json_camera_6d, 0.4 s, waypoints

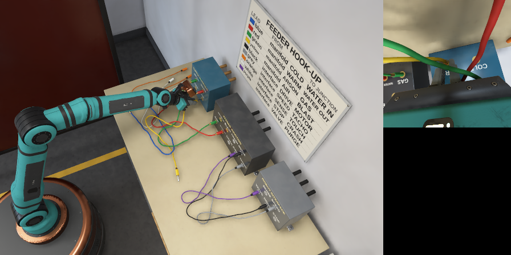R 9 -137 1612, 71 4 70, -42 -77 47, 12. Camera 1352, 3 -53 -85
{"arm": {"position": [0.009, -0.137, 1.612], "rotation": [-0.561, 0.631, 0.536, -0.424, -0.775, 0.469], "gripper": 0.012}}

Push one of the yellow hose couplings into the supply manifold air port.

{"arm": {"position": [0.020, -0.141, 1.615], "rotation": [-0.562, 0.630, 0.536, -0.422, -0.776, 0.469], "gripper": 0.000}}
